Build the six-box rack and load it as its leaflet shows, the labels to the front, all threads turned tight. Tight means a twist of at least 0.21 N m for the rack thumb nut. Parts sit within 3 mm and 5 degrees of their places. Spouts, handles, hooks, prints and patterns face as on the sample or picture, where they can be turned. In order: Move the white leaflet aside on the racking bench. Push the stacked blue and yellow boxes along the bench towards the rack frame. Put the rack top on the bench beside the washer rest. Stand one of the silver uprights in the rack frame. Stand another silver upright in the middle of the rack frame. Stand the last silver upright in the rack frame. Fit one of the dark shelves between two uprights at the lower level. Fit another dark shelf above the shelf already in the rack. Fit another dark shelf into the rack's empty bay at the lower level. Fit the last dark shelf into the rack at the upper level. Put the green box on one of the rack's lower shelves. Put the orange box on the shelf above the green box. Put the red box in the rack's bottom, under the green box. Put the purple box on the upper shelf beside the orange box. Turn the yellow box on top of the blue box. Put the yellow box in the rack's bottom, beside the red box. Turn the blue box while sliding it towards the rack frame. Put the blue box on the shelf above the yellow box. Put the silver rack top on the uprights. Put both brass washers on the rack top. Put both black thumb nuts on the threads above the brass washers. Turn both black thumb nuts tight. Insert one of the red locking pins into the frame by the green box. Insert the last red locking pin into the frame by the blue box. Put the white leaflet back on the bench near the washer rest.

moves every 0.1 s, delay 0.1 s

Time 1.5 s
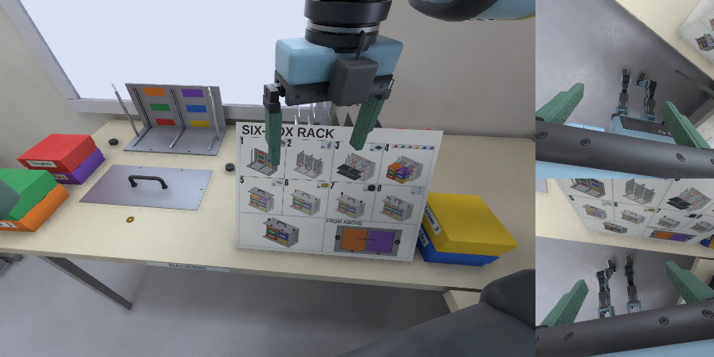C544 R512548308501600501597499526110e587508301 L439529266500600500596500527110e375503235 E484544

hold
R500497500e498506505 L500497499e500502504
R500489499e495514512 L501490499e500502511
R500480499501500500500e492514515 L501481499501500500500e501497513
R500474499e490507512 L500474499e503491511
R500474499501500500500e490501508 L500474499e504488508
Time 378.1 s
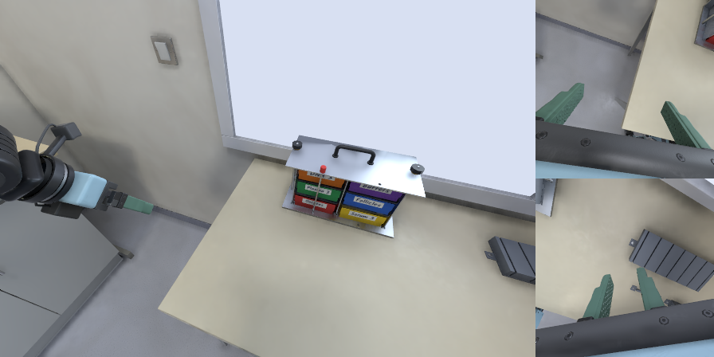C544 R657592319499600501596500529035e637544245 L418589318514590542598495479110e352556249 E500544

R550500484500503500500 L477498485496487504500
R547500485500502499500 L480498487497489503500
R538500488500502499500 L485498490497491502500
R527500493 L489499493498494502500
R515500497 L495500497499497501500
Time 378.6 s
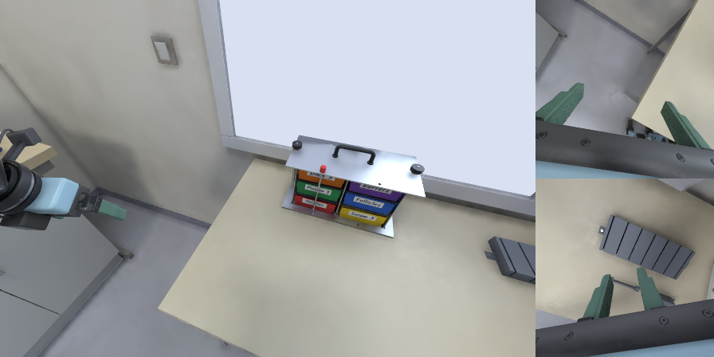C543 R679592312499600501597501525035e636544248 L409587312501592538600499498110e350553243 E500544

L498500499
hold
hold
B500500499
B503497491
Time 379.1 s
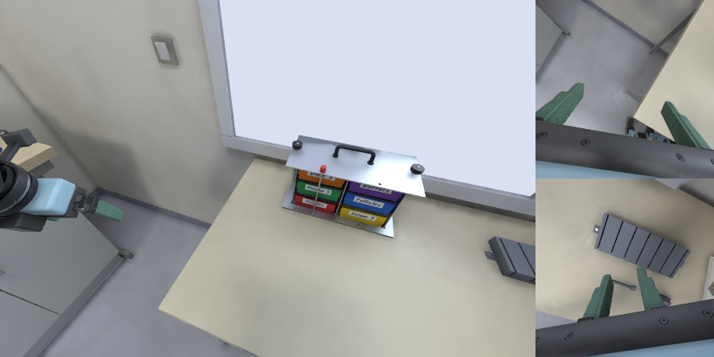C544 R680592312500600501597500525035e635544249 L408587312501593538600500499110e350553243 E500544

B507491475
B512485458
B516480445
B518477437
B519476434
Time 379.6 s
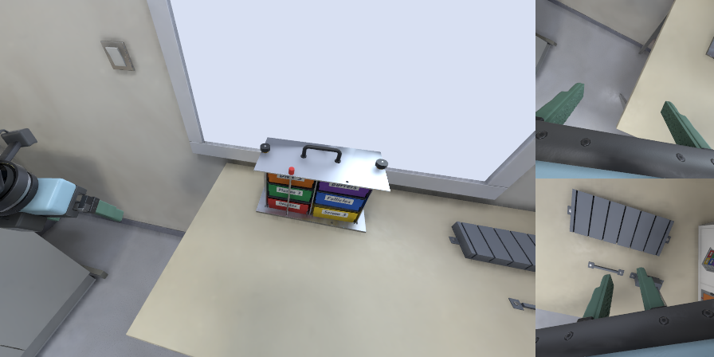C544 R680592311500600500597500525035e636544249 L408587312501593538600500499110e350553243 E500544

B517478437
B515481445
B512485458
L499500499 B507491474
hold
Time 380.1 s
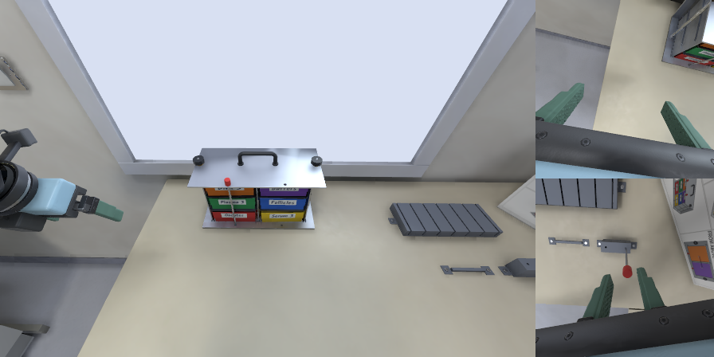C544 R680592312499600501597500525035e635544249 L408587312500593538600500499110e349553242 E500544

hold
hold
hold
hold
R501501500
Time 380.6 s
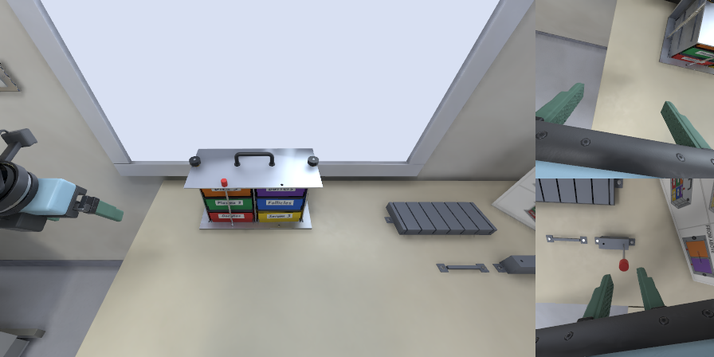C544 R680592312500600501597500525035e635544249 L408587312501593538600500499110e350553243 E500544

hold
hold
hold
hold
R499507502
R498513503
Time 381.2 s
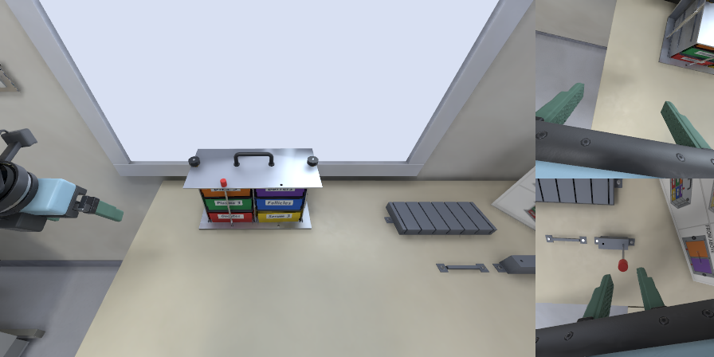C544 R680592312500600501597500525035e635545249 L408587312501593538600500499110e350553243 E500544

R498515503
R498514502
R499513501
R500512500
R500507500
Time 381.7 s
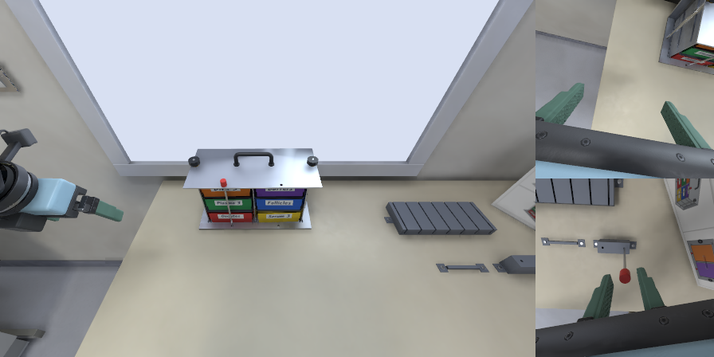C544 R679600313500600500597500525035e636547249 L408587312501593538600500499110e350553243 E500544

hold
hold
R500500500500500500466
hold
hold
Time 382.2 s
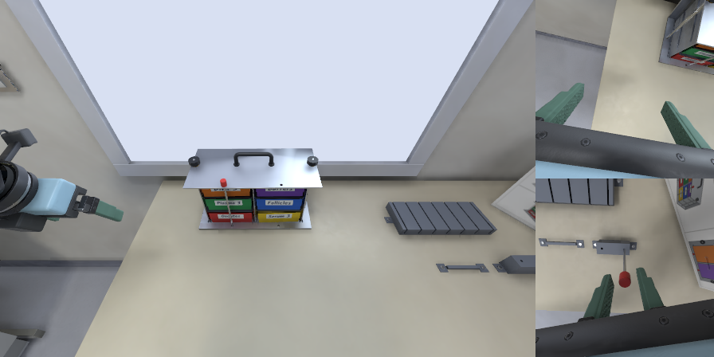C544 R679601313500600501597500525019e636547249 L408587312501593538600500499110e350553243 E500544

hold
hold
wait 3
R500490500 L502500501501502500500
R500479500 L505501502501503499500
R499473500 L506501503501504499500
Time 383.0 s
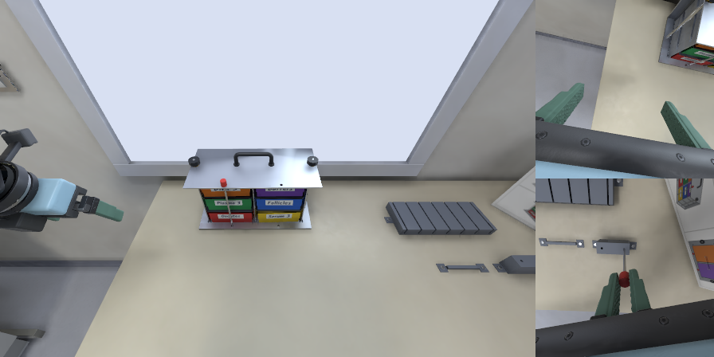C544 R679598313500600501597500525014e635546249 L409587312502592539600499497110e350553243 E500544

R497473500 L508502504502506498500
R487476502500499500500 L510502504503507498500
R475480505500497500500 L511502504503508498500
R463483507500496500500 L512502505503509498500
R454484508500495500500 L514502506504509497500
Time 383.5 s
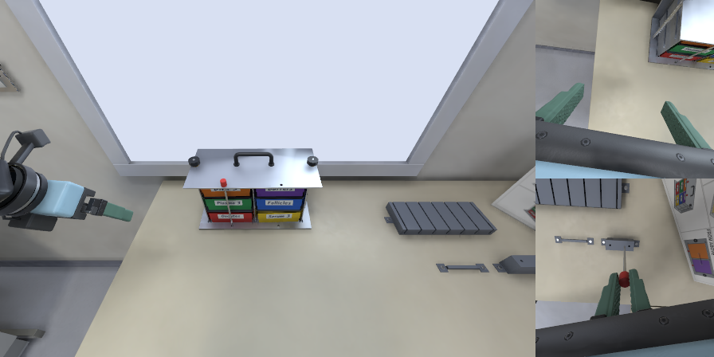C544 R672585314500600501596499528014e636544246 L414588314510590542599496485110e350554244 E500544

R450484508499495500500 L515503507504509497500
R449483509499495501500e500494500 L514503506504510497500
R449484510500495501500e498494503 L514502506504510497500
R449484509500495501500e498493507 L514502506504510497500
R449484509499495501500 L515502506504510497500
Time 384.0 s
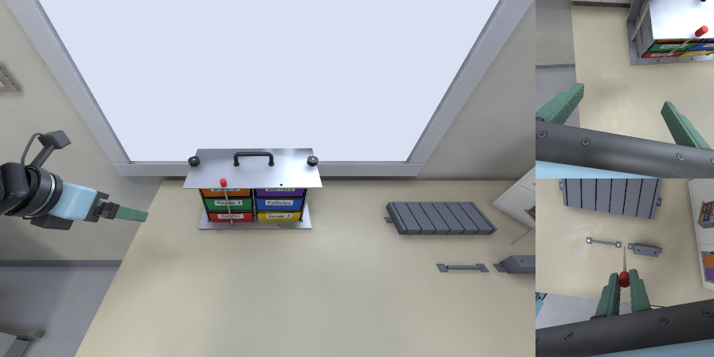C544 R645577320500600501593499537014e636542246 L422590318522586546594493467110e351556245 E500544

R450484509499495500500 L515504506503510497500
R451482510500495500500 L515501506504510497500
R450484509500495500500 L515502505504510497500
R450484509500495500500 L514502505504510497500
R450484509500495501500 L514502506504510497500
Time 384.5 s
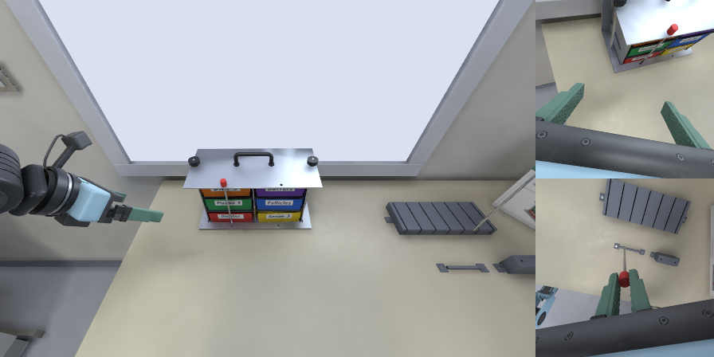C544 R617567325501600500589499545014e632537255 L430591321536581546586491449110e352559247 E500544

R450484510500495501500e486486523 L515503506504510497500
R451484510500495500500e484484523 L515502505504510497500
R451483509500495500500 L514502505504510498500
R450484509500495500500e479483525 L514502505504510498500
R450485510500495500500e477479523 L514503505504510497500
